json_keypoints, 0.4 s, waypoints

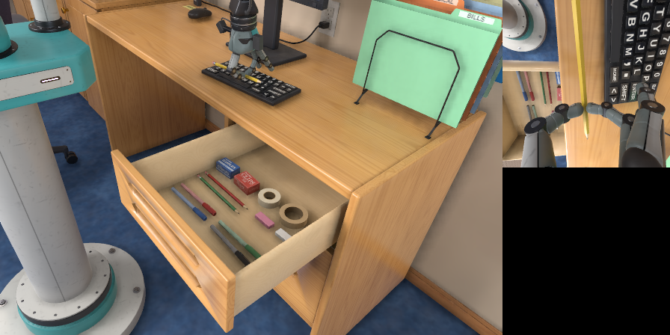R 260 510 245, -1 10 -99, -11 99 10, 3, tips 0 -11 107, 19 70 119, 0 6 109, -19 76 117. Camera 916 -52 621, -59 54 -61, 64 76 6
{"arm": {"points": [261.6, 497.1, 364.2, 261.6, 498.4, 243.6, 259.1, 520.8, 246.0], "thumb": [0.0, -11.2, 107.5], "index": [19.3, 70.5, 119.4], "middle": [0.0, 6.3, 109.2], "ring": [-19.3, 75.9, 116.9]}}

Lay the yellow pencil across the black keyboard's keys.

{"arm": {"points": [204.5, 581.2, 355.6, 204.8, 586.8, 235.3, 202.1, 606.4, 237.9], "thumb": [0.0, -7.9, 106.1], "index": [19.3, 69.8, 119.5], "middle": [0.0, 1.2, 106.0], "ring": [-19.3, 77.0, 116.1]}}
